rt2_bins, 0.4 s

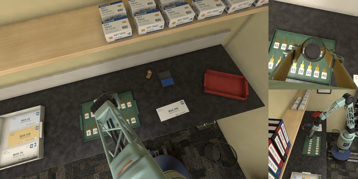R 260 -742 1094, 3 -40 -92, -100 -3 -2, 77. Camera 142 -433 1900, -6 -39 -92, -96 28 -6

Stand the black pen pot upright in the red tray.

0 34 137 127 129 127 98 160
